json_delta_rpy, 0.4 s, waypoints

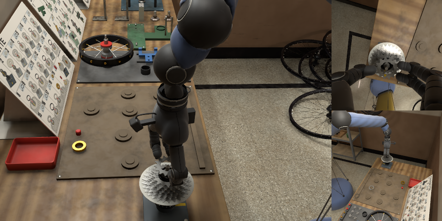R 733 -447 146, 0 0 -100, -48 -88 0, 46, tips 0 -35 160, 15 34 161, -15 33 161. Base. Camera 1137 -88 728, -58 -54 -62, -70 71 4

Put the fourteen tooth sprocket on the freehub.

{"arm": {"position": {"x": 0.2, "y": 1.5, "z": -13.8}, "rotation": {"roll": 0.0, "pitch": -0.1, "yaw": 1.0}, "grip": 0.28, "thumb": {"thumb_x": 0.0, "thumb_y": 1.6, "thumb_z": -0.1}, "index": {"index_x": 0.0, "index_y": -0.4, "index_z": 0.6}, "middle": {"middle_x": 0.0, "middle_y": -1.4, "middle_z": -0.4}}}
